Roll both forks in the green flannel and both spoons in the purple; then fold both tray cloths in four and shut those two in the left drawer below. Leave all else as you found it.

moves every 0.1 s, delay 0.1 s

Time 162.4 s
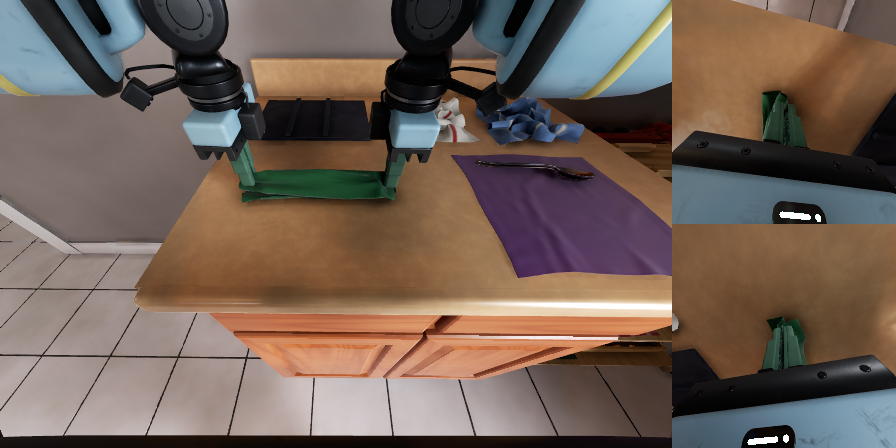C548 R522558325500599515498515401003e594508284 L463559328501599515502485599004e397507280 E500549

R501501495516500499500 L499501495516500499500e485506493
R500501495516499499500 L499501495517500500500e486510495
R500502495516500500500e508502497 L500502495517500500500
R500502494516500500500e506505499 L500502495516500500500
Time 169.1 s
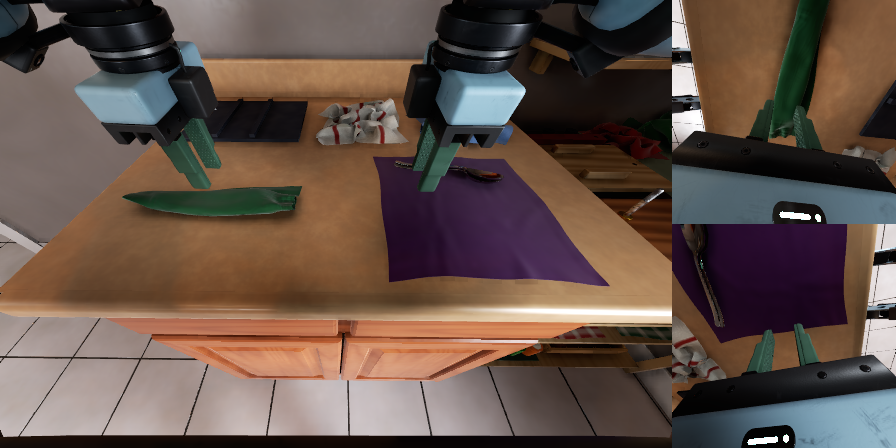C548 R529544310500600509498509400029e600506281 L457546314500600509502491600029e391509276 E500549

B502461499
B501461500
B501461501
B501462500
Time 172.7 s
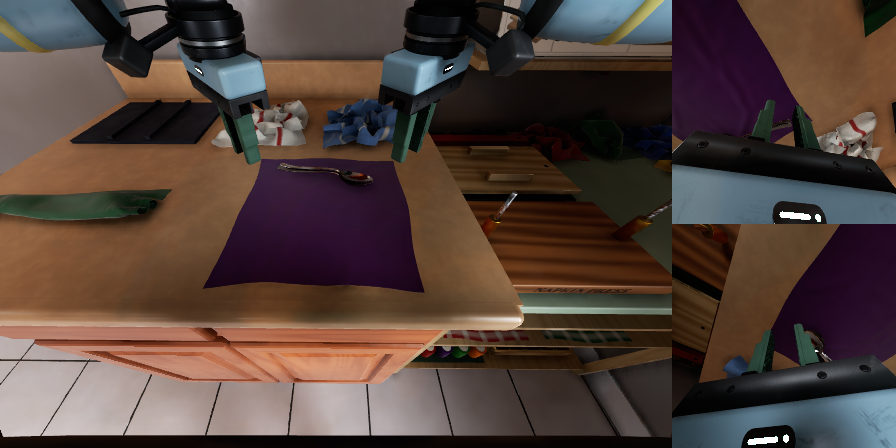C548 R527546329502600503423503437029e589505285 L466548330498600504425496567026e407506284 E500549

R499502513500517500500 L507502511500483499500e512498504
R499501513499517500500 L507501512500483499500e512497503
R498501513499517501500 L507501512500483499500e513498504
R498501513500517501500 L507501511499482499500e513499504
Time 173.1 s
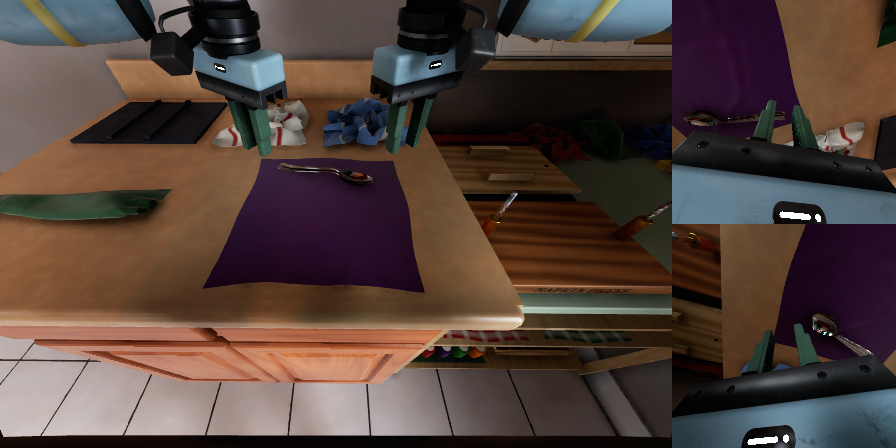C548 R526547335502600502409502459029e585505286 L469548335498600503411497545023e412505286 E500549

R499501513500517501500 L507501511499482499500
R499501513500517501500 L507501512500483499500
R499502513499518501500e489500503 L507503512500483499497
R498503513499517501500e488498502 L507504512500483499500
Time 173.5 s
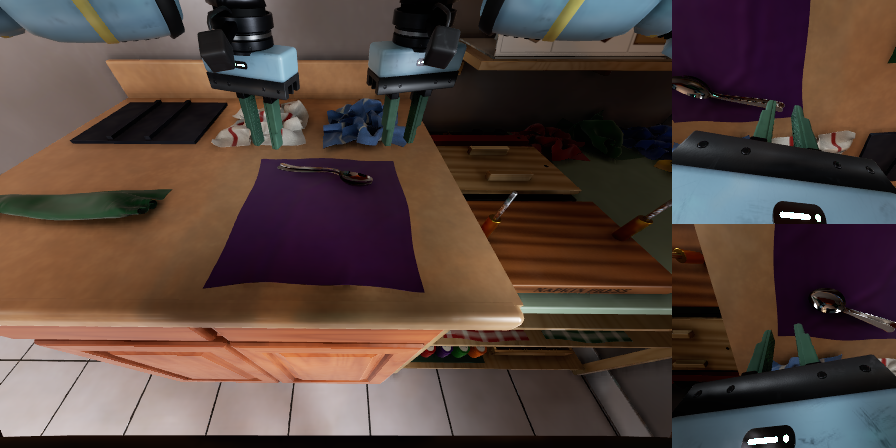C548 R526547340501600500401501484029e581506288 L472549340499600501402499520021e418506288 E500549

R497506513500515501500e489501503 L507506512500485499500
R497509513500512500500 L508508512500488500497
R498513512500507500500 L509512513500493500500
R498515511 L509515513500498500497
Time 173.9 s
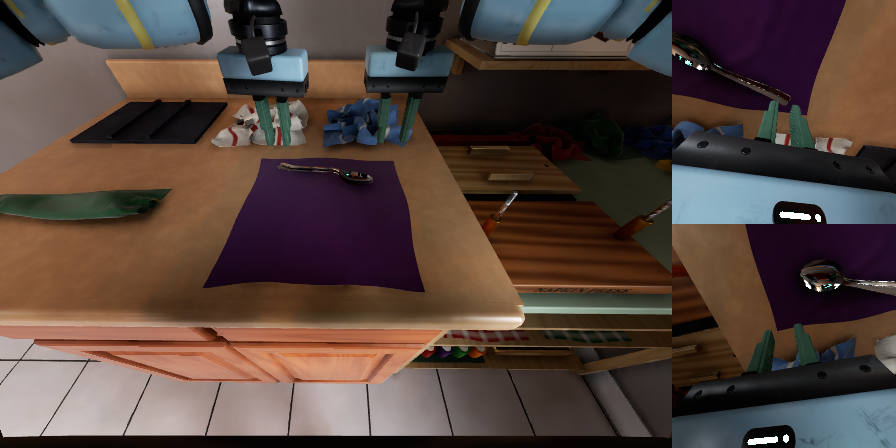C548 R525551346500600500400500502029e576507289 L475553346500600500400500502017e424508290 E500549

R498515510 L507515511
R498511507 L505512508
R498506503 L503506504
R499502501
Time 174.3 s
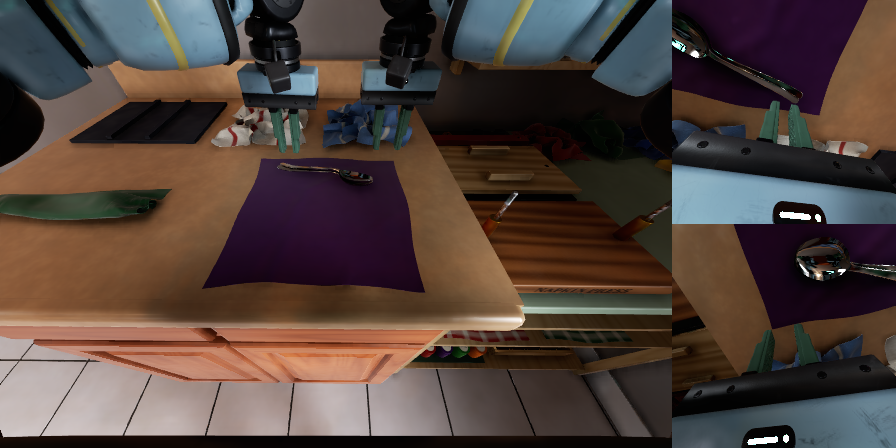C548 R524556349500600500400500502029e574510291 L478558349500600500400500502014e428511292 E500549

hold
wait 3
L500502501
L500504503
L501507504
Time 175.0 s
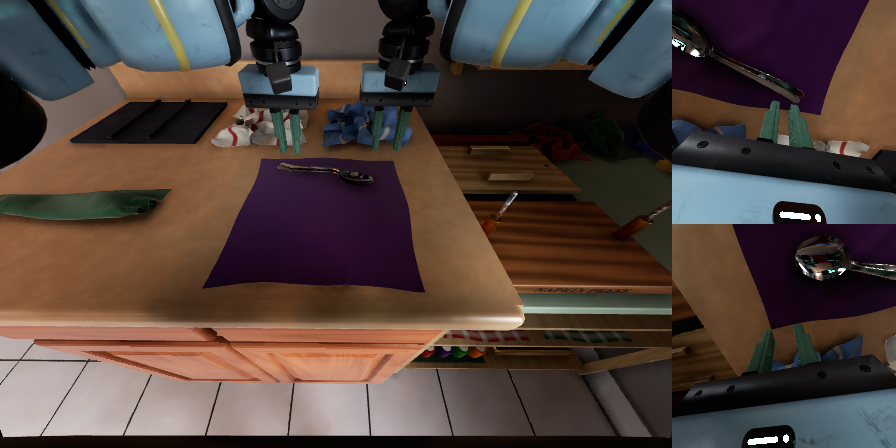C548 R524556349500600500400500502029e574510291 L478558350500600500400500502014e428512292 E500549

L502508504500500499500
L501509503
L501509502
L501508501
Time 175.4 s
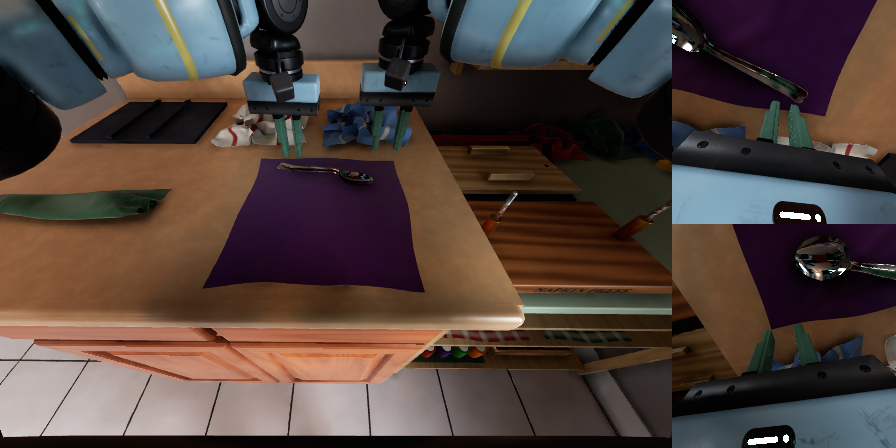C548 R524556349500600500400500502029e574510291 L478562351500600500400500502014e429514293 E500549

L500506500
L500503500e500497499
Le501496499
hold
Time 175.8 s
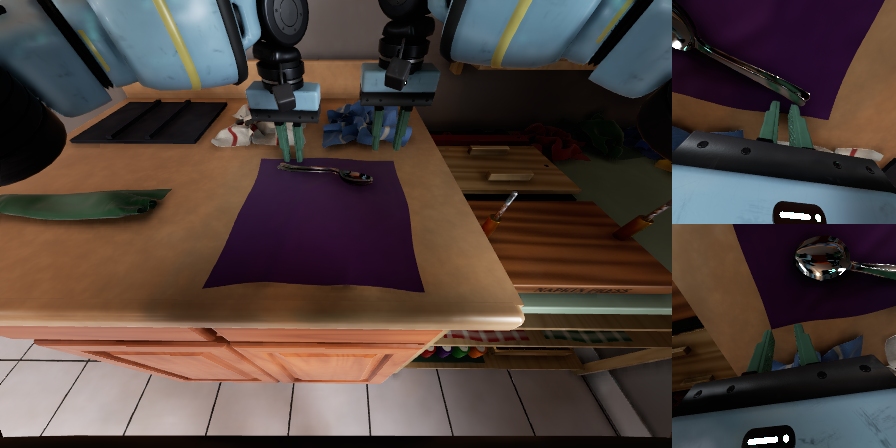C548 R524556349500600500400500502029e574510291 L478564351500600500400500502014e429514293 E500549

hold
L500500498
L499500496
L499500494
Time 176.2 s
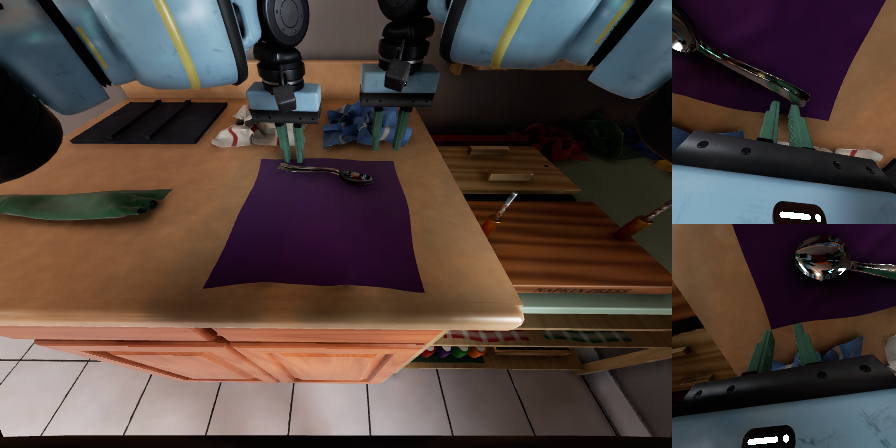C548 R524556349500600500400500502029e574511291 L478564350500600500400500502014e428514293 E500549

L499500492
L499500491
L499500491
L500500490500500501500
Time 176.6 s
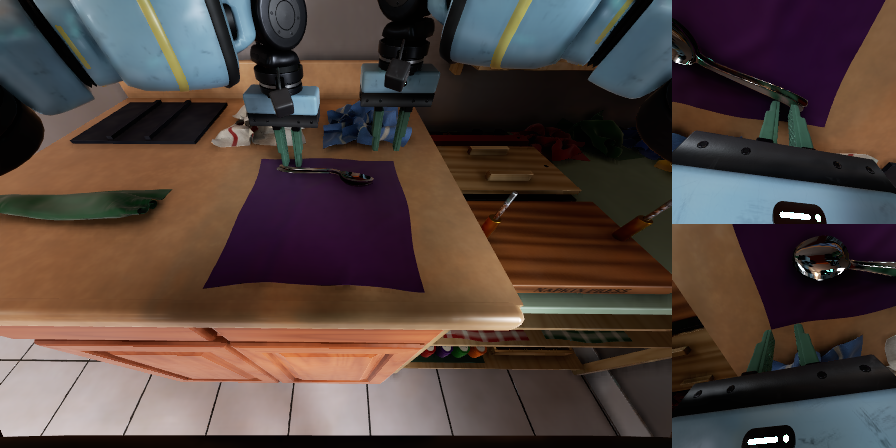C548 R524556349500600500400500502029e574511291 L478564347501600500400501502014e424513292 E500549

L499500490
L499500490
L499501490
L500501491
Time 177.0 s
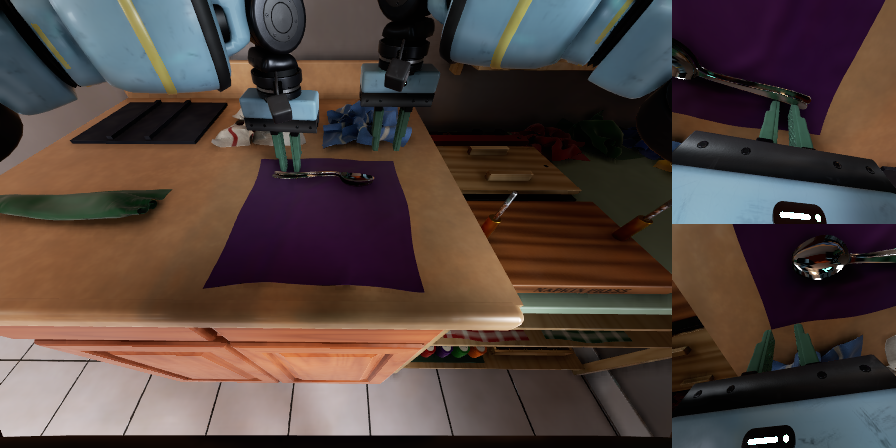C548 R524556349500600500400500502029e574511291 L478564342500600500400500502014e421512291 E500549

L500500492
L500500493
L500500495
hold
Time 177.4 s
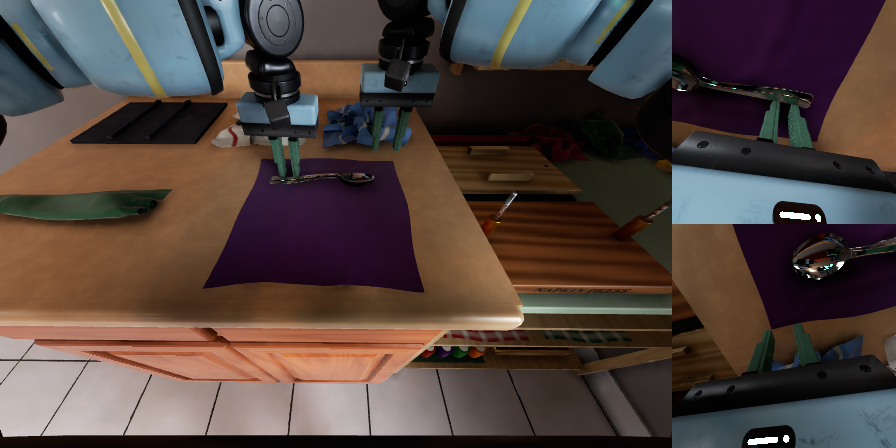C548 R524556349500600500400500502029e574511291 L478564339500600500400500502014e419512291 E500549

L500500499
hold
hold
R501502500 L499498503
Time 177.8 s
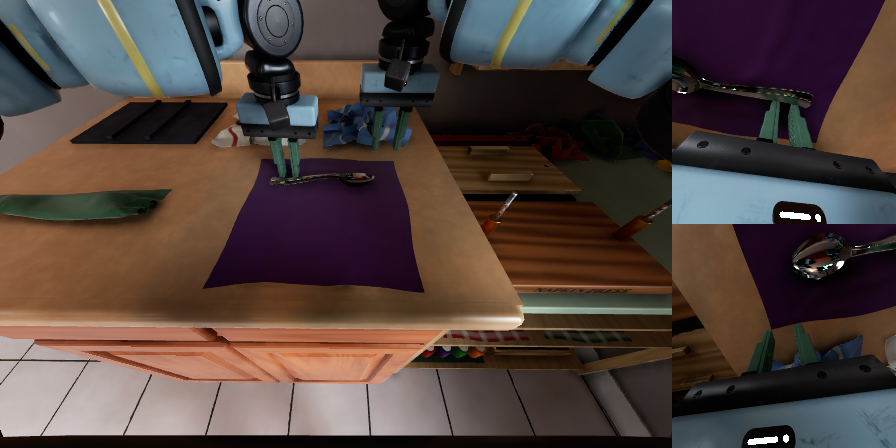C548 R524556349500600500400500502029e574511291 L478564339500600500400500502014e419512290 E500549

R501503500 L498497506500500500503
R502505500 L496496508
R502505500 L494496510500499500503
R501505500500501500500 L492496511
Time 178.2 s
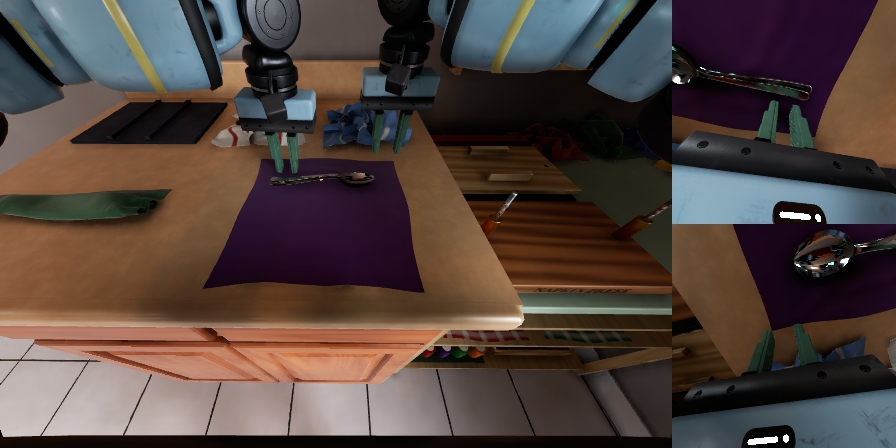C548 R524558349500600500400500502029e575511291 L476562342500600500400500502020e420512291 E500549

R501504500 L490497512500500500504
R501504500 L489497512
R500503500 L488498511500500500503
R500503500 L488499510e498500499
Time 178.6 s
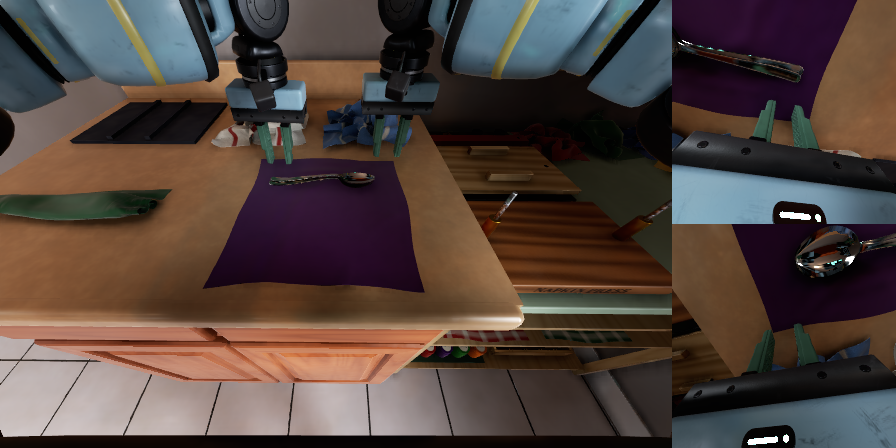C548 R525559349500600500400500503029e576512291 L471561347500600500400500502027e420513291 E500549

R500503500 L488501510e499499499
R500504500 L489502509
R500505500 L490504508
R500504500 L492505506
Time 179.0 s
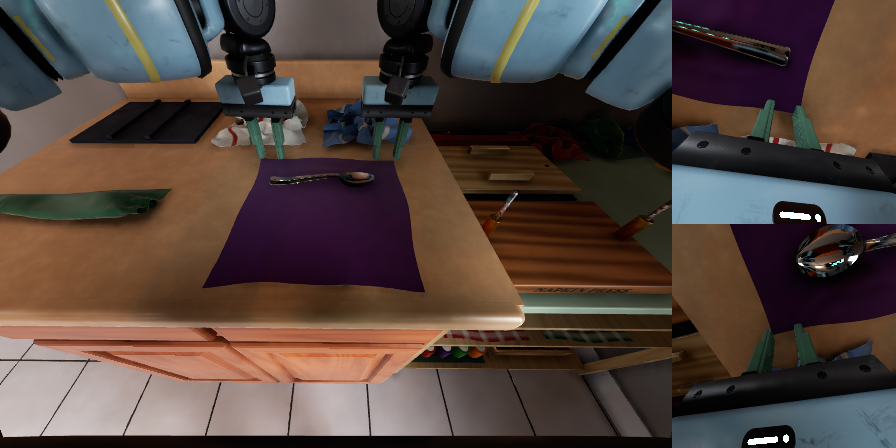C548 R525561349500600500400500503029e576513291 L466562351500600500400500502027e420513291 E500549

R500503500 L495505504
L498502502
hold
hold
R499502498500499500500 L502501499
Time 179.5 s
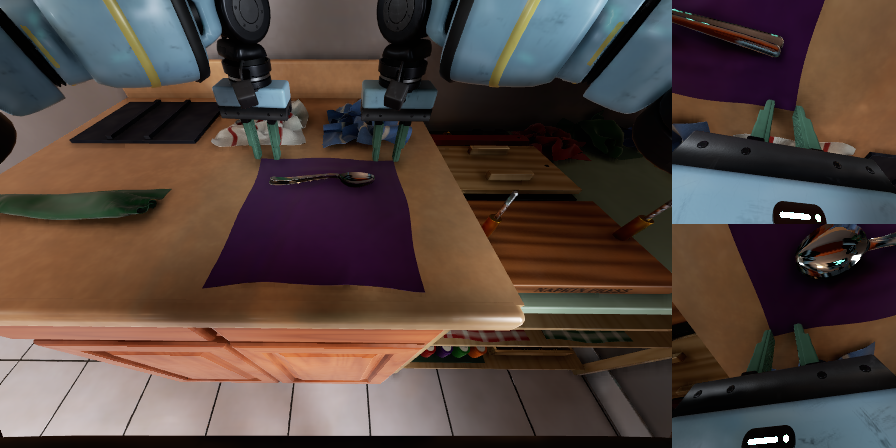C548 R525562349500600500400500503029e576513292 L465563352500600500400500502027e419514291 E500549

R498503497 L503503498500501499500
R498502498
hold
hold
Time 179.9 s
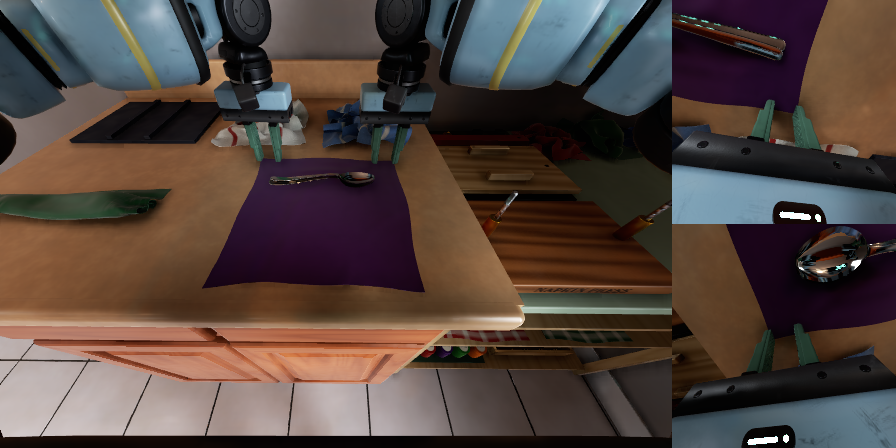C548 R524562348500600500400500502029e577513292 L466564352501600500400501502027e419514291 E500549

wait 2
R500501500 L500502500
R500503500 L500503500
R500504500 L500504500
R500504500 L500503500
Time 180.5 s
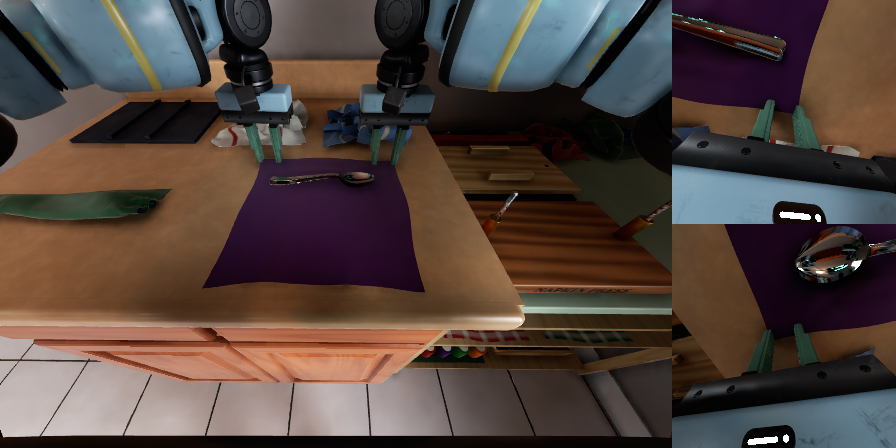C548 R524563348500600500400500502029e577514292 L466565352501600500400501502027e419514291 E500549

R500504500500500500497 L500504500
hold
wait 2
L500504500499500501500
hold
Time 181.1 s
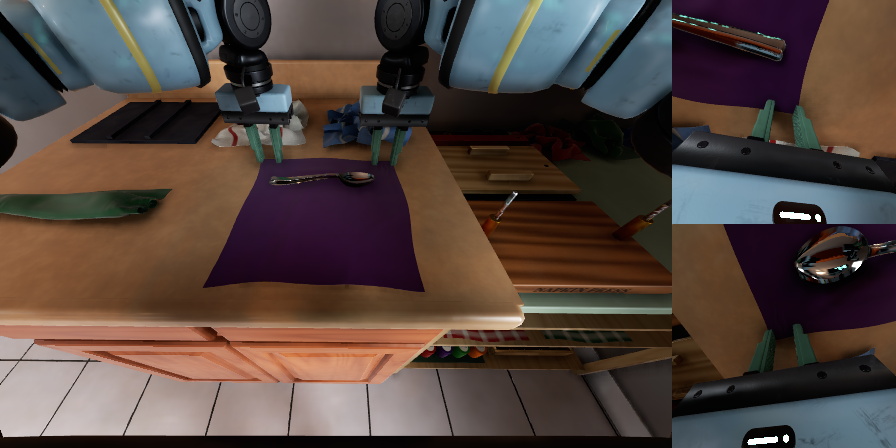C548 R524563348500600500400500502026e577514292 L466565352501600501400501502027e419515292 E500549

R501504500500500500503
hold
hold
R500504501499500499495 L500504500500500500495
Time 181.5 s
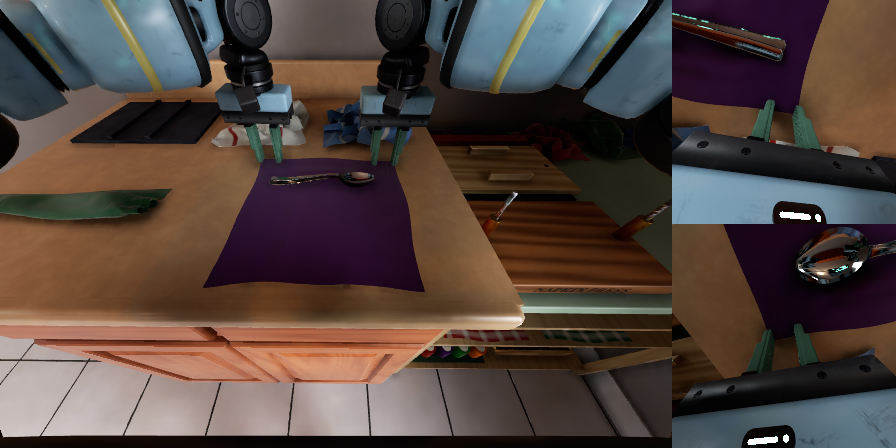C548 R524563348500600501400500502029e577514292 L466565352501600500400501502027e419515292 E500549

L501504500
R499504501500500500494 L501504500499500501496
R499504500 L501504500
R499504500500500500496 L501505500499500501496
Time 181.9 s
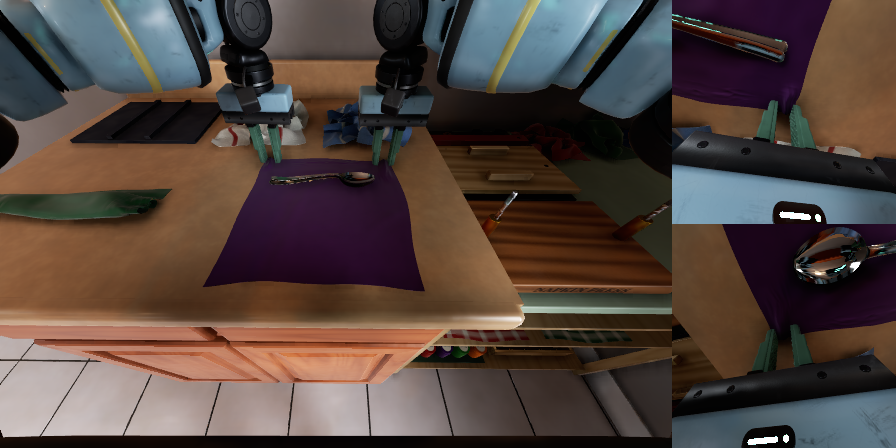C548 R523563348500600501400500502020e577514292 L466565352501600500400501502019e419515292 E500549

R498504501 L501505500
R498504501499500500496 L501504500500500501497
R498504501 L502504501
R498504500500500500497 L502505501500500500497
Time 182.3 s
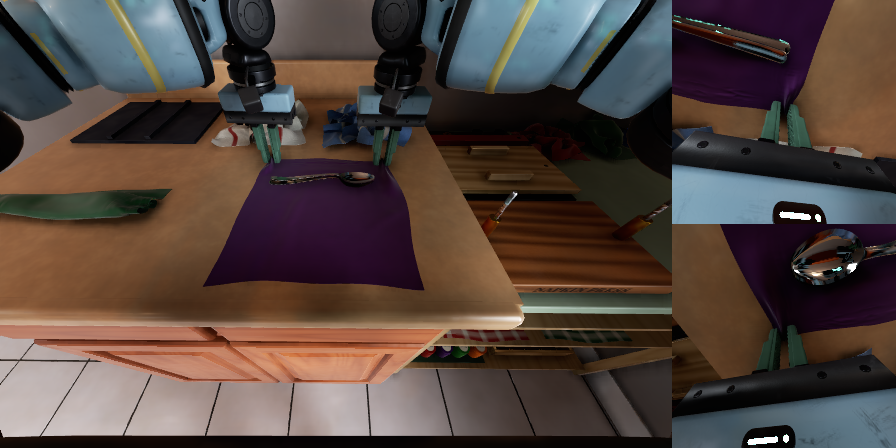C548 R523563348500600500400500502012e576514292 L467565352501600500400501502012e420515292 E500549

R498504500
R498504501500500499497 L501504500499500501497
R498504501 L502504500499500501500
hold
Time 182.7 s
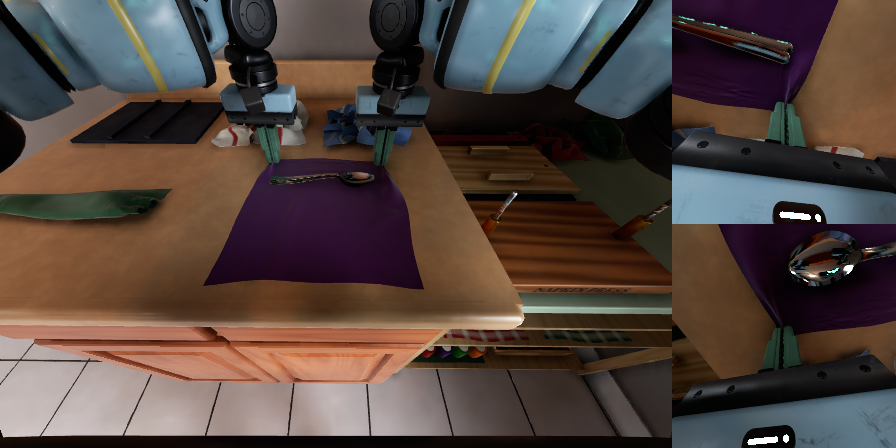C548 R522563348500600500400500502002e575514292 L468565352500600500400500502002e421515292 E500549

R498504500 L502505501
hold
R498504501 L502504500
hold
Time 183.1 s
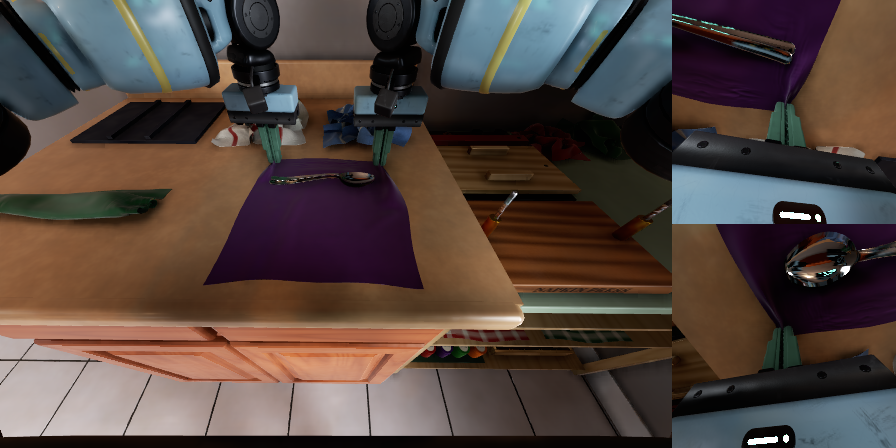C548 R522563348500600501400500502002e575514292 L468565352500600500400500502002e421515292 E500549

hold
hold
R499502500501500500500 L500502500501500500500
R499499499502500500500 L500499499502500500500
R499494497504500500500 L500495498505500500500
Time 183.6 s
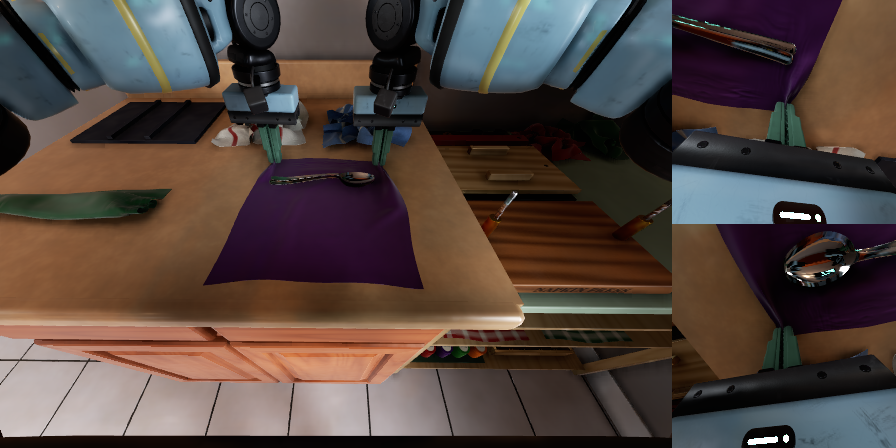C548 R521563348500600501400500502002e575514292 L468565352501600501400500502002e420514292 E500549

R499490496507500501500 L500491496508500500500
R499488494510500501500 L500489494510500500500
R499489493512500500500 L499490493512500500500
R499490492513500500500 L499491492513500500500
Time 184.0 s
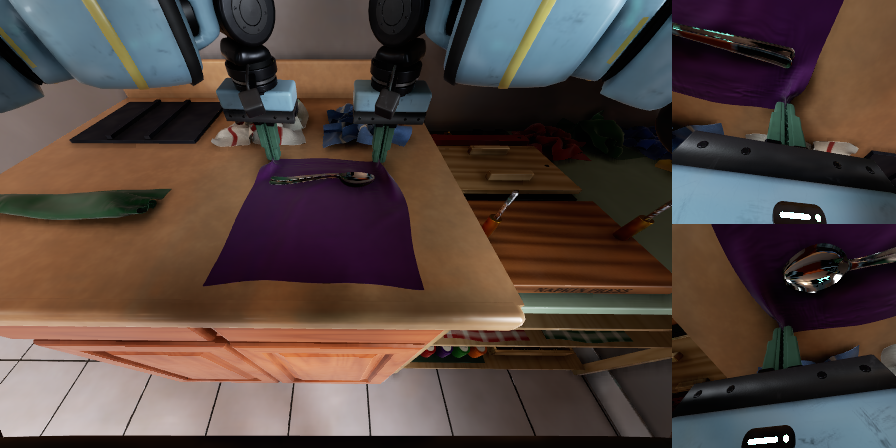C548 R521559346500599513400499502002e582509289 L469561350500599514400500502002e413511288 E500549

R499492491513500500500 L498492491513500500500
R500492490512500500500e514486490 L499493490513500499500e481489488
R500494489512500500500e513487490 L499494489512500499500
R499496488512500500500e512496494 L498496488512500500500
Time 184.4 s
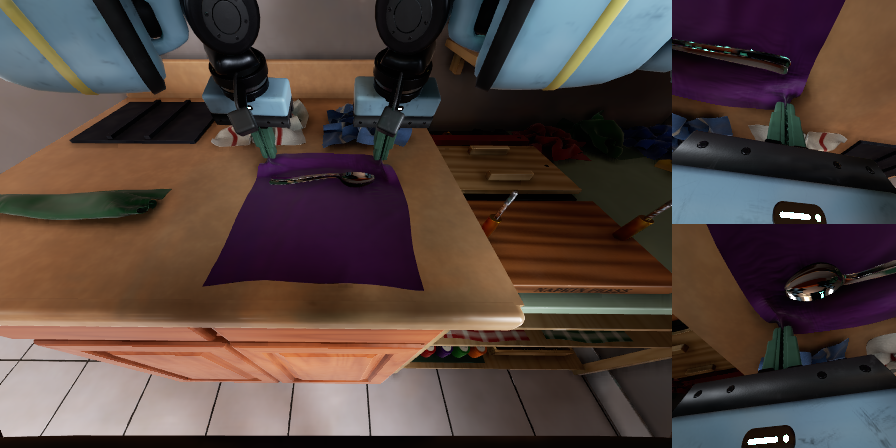C548 R521556342500595532400499502002e588504285 L468557346501594533400500502002e405506283 E500549

R499498487511500499500e512504497 L498499488511500500500e484502493
R499499487511500500500e510503497 L499499488511500499500e484508496
R499500488511500500500e510504498 L499500488511500499500
R499500487511500500500e507507500 L499501488511500500500
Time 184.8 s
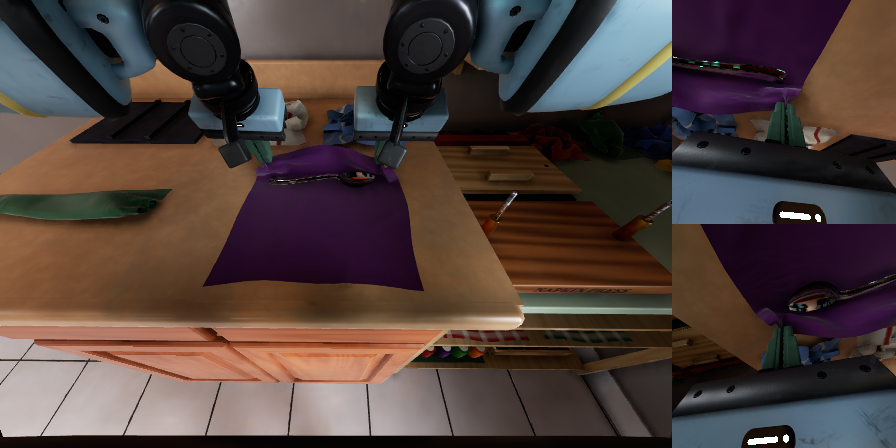C548 R520555336500587548400499502002e593505283 L468556340501587549400500502002e398508280 E500549

R499502487510501499500e506505500 L499502488510500500500
R499504488509500500500e503501499 L498504488509500500500
R499505488508500500500 L498505488508500500500e491510499
R499506488507500500500 L499506488508500500500e492516502
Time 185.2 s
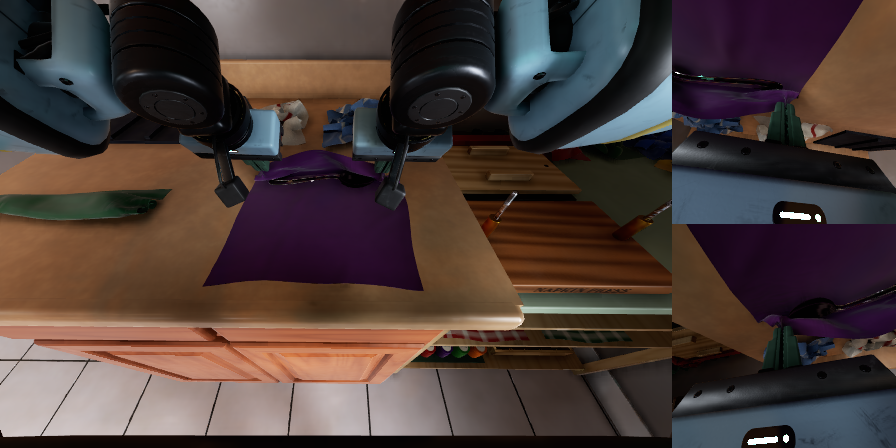C548 R520556331501579561400499502002e595507283 L467557335501579561400500502002e394509278 E500549

R499507489507500499500 L499507489508500500500
R500507489506500499500 L499506490507500500500
R499507490505500500500 L499507490505500500500
R499506492503500500500 L499506492
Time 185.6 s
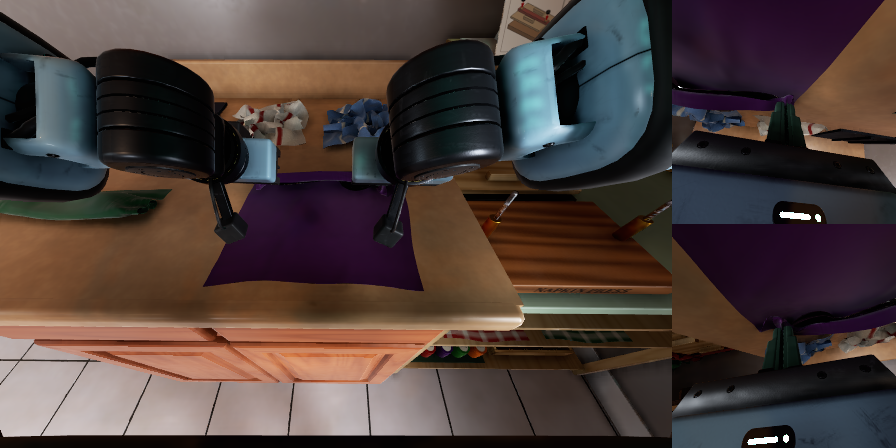C548 R519558326501573569400500502002e595507283 L467560330501572569400500502002e392513279 E500549

R500505494 L499505495501500500500
R500503497 L500503497
R500502499500500500500 L500501499
R500501500
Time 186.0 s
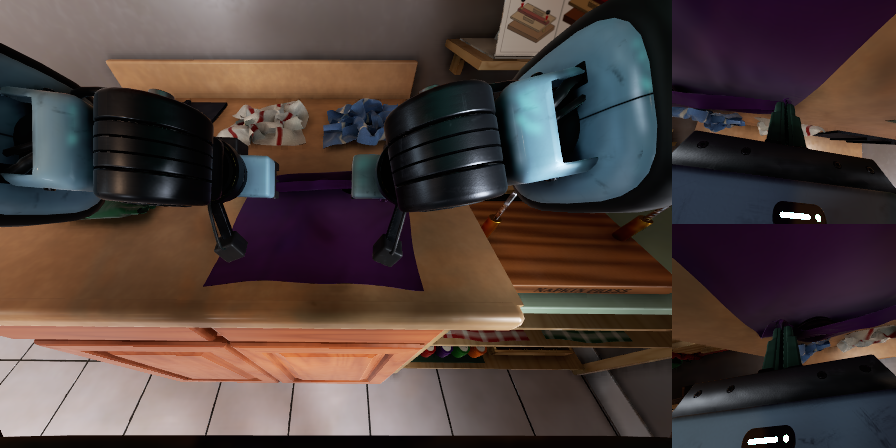C548 R519560324501571570400500502002e595507284 L467562328501571571400500502002e391514279 E500549

hold
hold
hold
R500500500500500500514 L500500500500501500514
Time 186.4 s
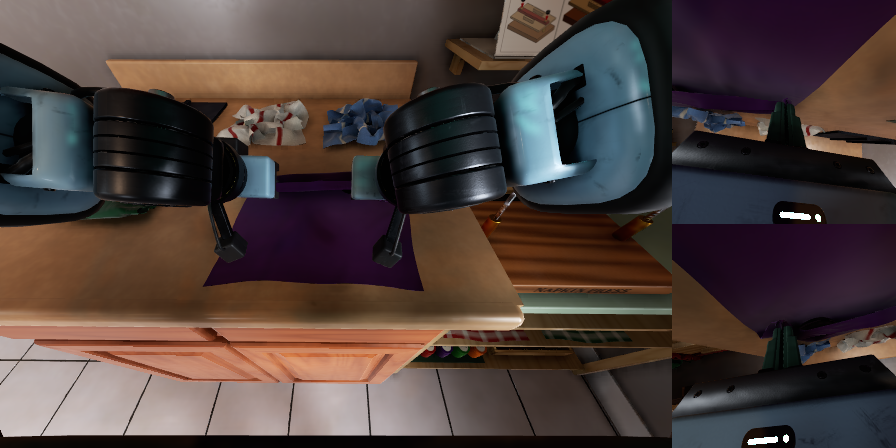C548 R519560324501571570400500502002e595507284 L467562328501571570400500502002e391514279 E500549

hold
L500500500500500500500
hold
hold
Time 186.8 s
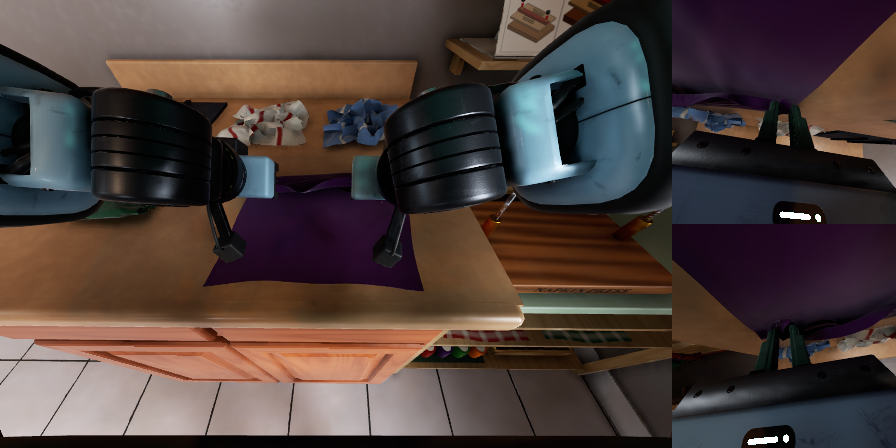C548 R519560324501571570400500502016e595507284 L467562328501571570400500502016e391514278 E500549

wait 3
R500500498 L500500498
R501499496 L499499495
R502498493 L498498493
R502497491499501500503 L498498491499500500503
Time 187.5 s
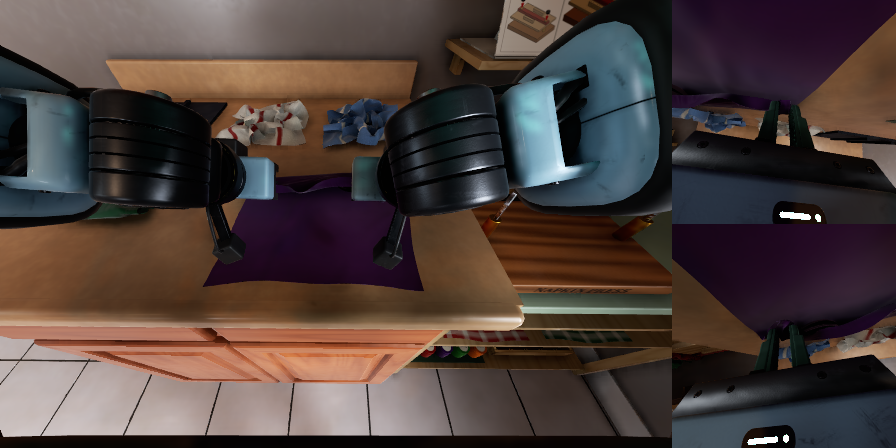C548 R519560323501571570400500502016e595507283 L467561326501571570400500502016e390514278 E500549

R502495490 L498496490498500500500
R502494490497500499504e502500499 L498494490497500500505
R503492490492500500500 L498492490492500500500
R503490491488500500503 L499491490488499501504
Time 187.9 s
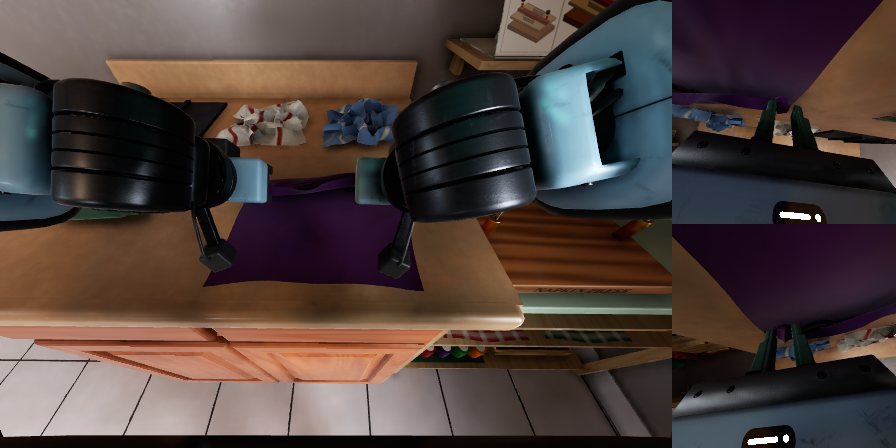C548 R520558318502574567400500502022e597506283 L466559322502574568400500502022e389512276 E500549

R502488492486500500500 L499489491486499501500
R502489492485500500500 L499488492485500501500e503500502
R501490493485500501500 L499490493485500500500
R501491495485500501500 L499493495485500500500
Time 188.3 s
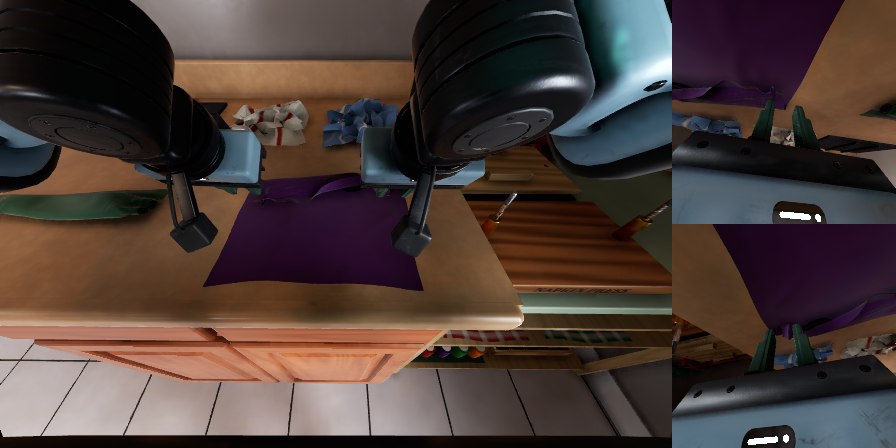C548 R521553314501586550400500502025e598505281 L465554318501586550400500502026e390511277 E500549

R501493497485500500500 L499493497485500501500
R501494498486500500503 L499493497485500501503
R501495498486500500500 L499494498486500500500
R500495498487500500500e495499502 L500495498487500500500
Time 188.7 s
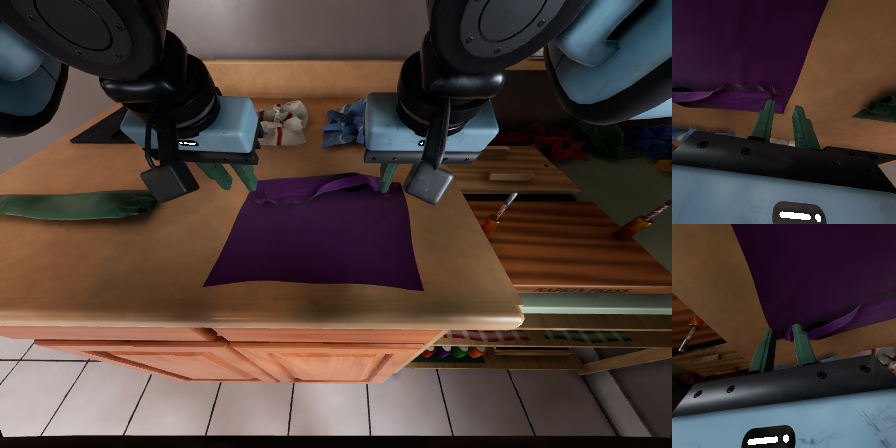C548 R522549313501595530400500502028e597506282 L465551317501595530400500502029e393510278 E500549

R500497499490500500500 L500497499490500501500
R501497500494500500500 L500498499494500501500
L500499499497500500500
hold
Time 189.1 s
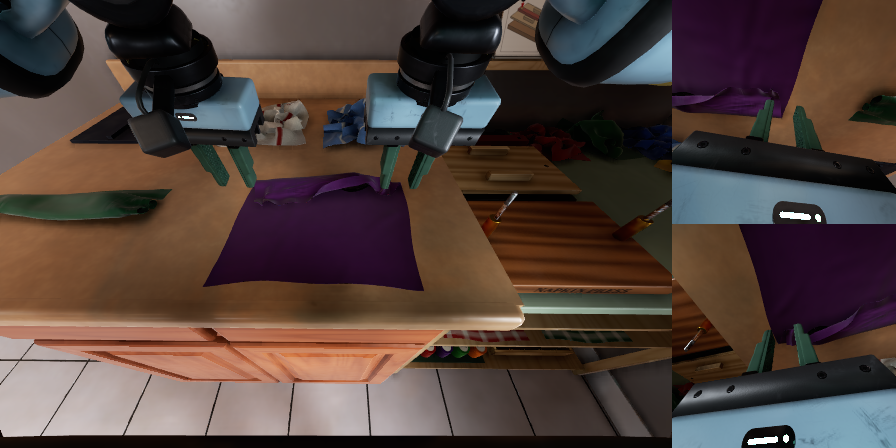C548 R522548313501598518400500502028e595506283 L465550316500598518400500503029e395510279 E500549

hold
hold
R500501495499501500500 L500501495
R500502489 L499501489499499500500
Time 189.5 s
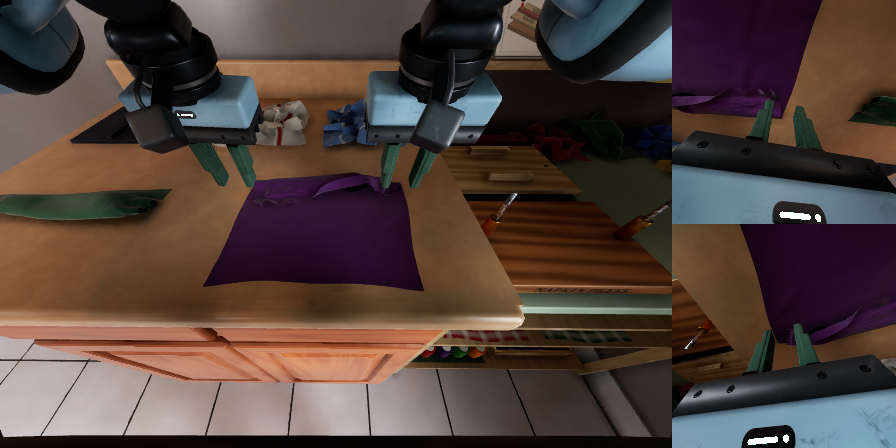C548 R522548312501598518400500502028e595506283 L465550316501599517400500502029e395510279 E500549

R500503482498500500500 L499502483498499500500
R500504478497500500500 L499503478497500501500
R501504475496500500500 L499503475496500501500
R500505474495500501500 L499504474496500500500e495497495
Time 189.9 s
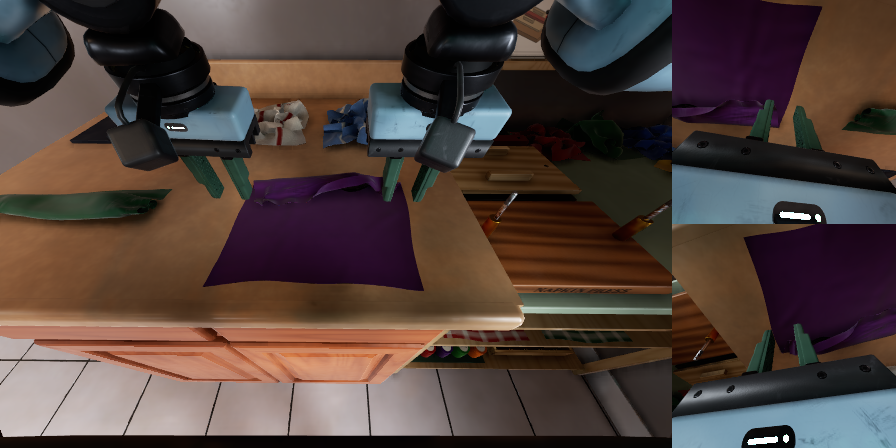C548 R522550304501599514400501503028e597506282 L465551308500599514400500502029e393510278 E500549

R500506473496500501500 L499505473496500500500
R500507473496500500500e504498497 L499506473496500500500
R501509475495500500500 L499508474496500500500
R500511476495500500500 L499511476496499501500
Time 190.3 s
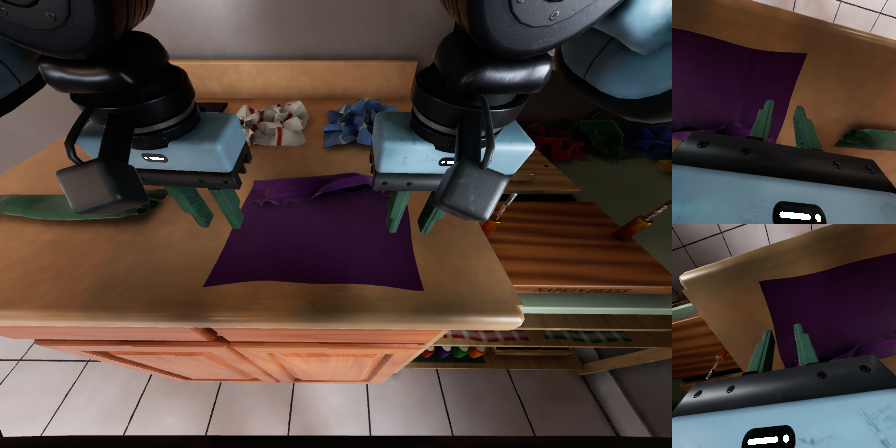C548 R522552293500600508400500502028e599506281 L464553296500600508400500502029e391510276 E500549

R500513479495500500500 L499513478495499501500
R500514482495500500500 L499514481495500500500
R500512486496500500500 L499512485
R500509489 L499509490498500500500
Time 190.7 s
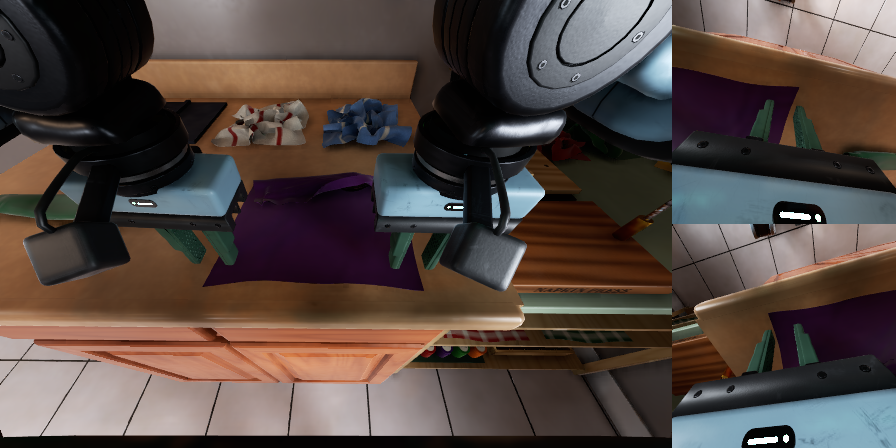C548 R522558284500600501400500502028e599508282 L464559287500600502400500501029e389512276 E500549

R500505494499500500500 L500505495498500500500
hold
hold
hold
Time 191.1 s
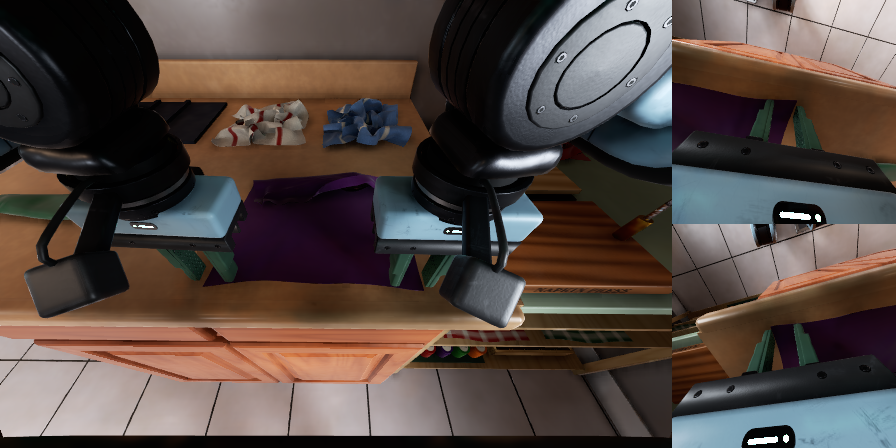C548 R522560282500600500400500503028e599509282 L464560285500600500400500501029e389512276 E500549

R500501500 L500501500
R499503500 L500503499
R499504499 L501504499
R499505499 L501505499500501500500
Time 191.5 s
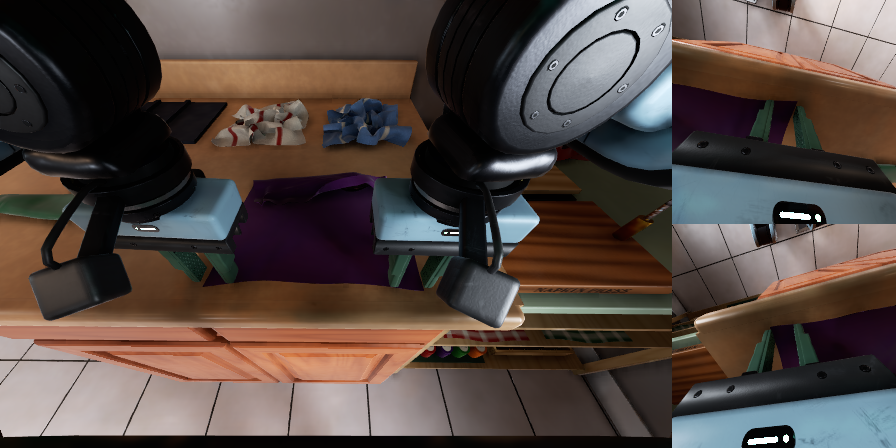C548 R522561282500600500400500503028e599509282 L464561285500600500400500501029e389513277 E500549

R499504499 L501505499
R499503499500499501500 L501504499
hold
R500501500
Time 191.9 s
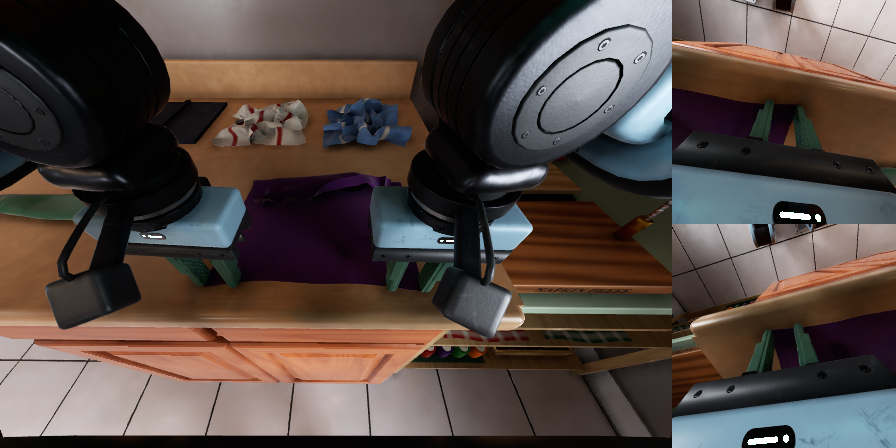C548 R522562281499600500400499502028e599510283 L465563284500600500400500502029e389514277 E500549

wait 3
R500501500 L500501500
R500502500 L500502500
R500503500 L500503500
R500503500 L500503500
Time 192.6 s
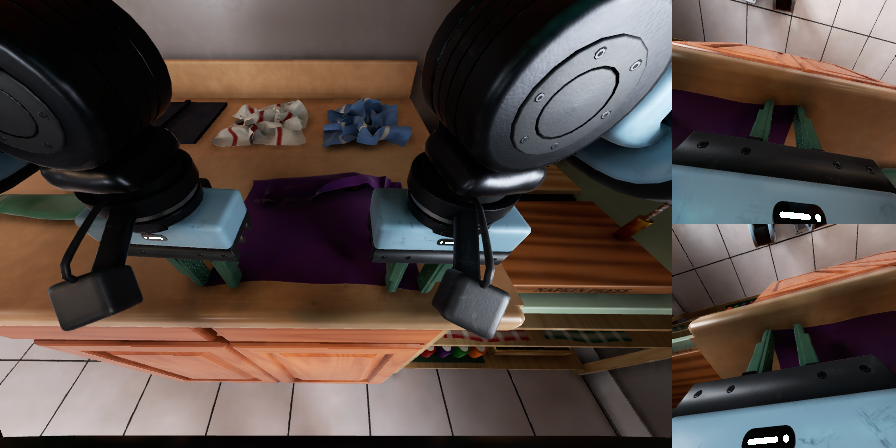C548 R522563282499600500400499502028e599511283 L465563284500600500400500502029e389514277 E500549

R500503500 L500503500
R500503500 L500503500500500500500
R500503500500500500497
R500503500500500500496
R500503500500500500510
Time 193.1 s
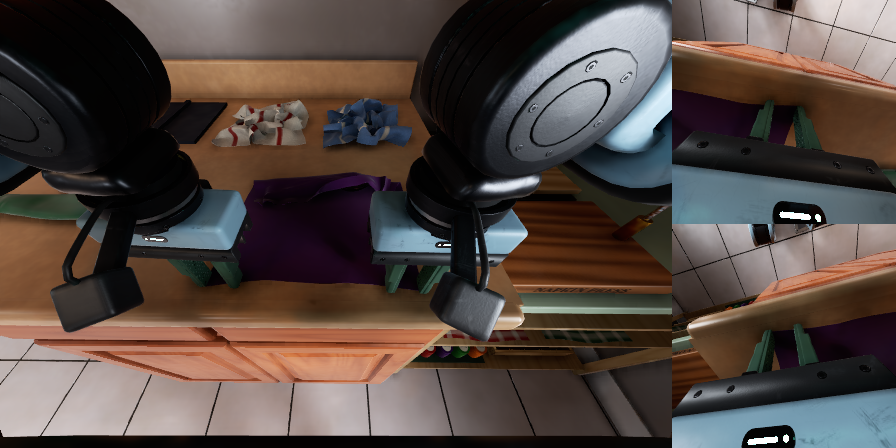C548 R522563282499600500400499502025e599511283 L465564285500600501400500502029e389514277 E500549

R500503500500500500503
hold
hold
R501503500499500500500
